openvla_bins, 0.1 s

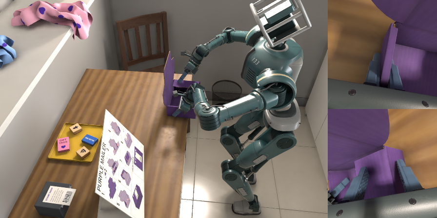R 96 -168 1815, -58 76 28, 18 -21 96, 52. L 62 23 1692, -51 57 65, 18 -67 72, 9. Base. Camera 2009, -2 -73 -68

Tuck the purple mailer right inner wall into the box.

128 134 133 152 130 124 95 128 128 128 128 128 128 16 128 128 128
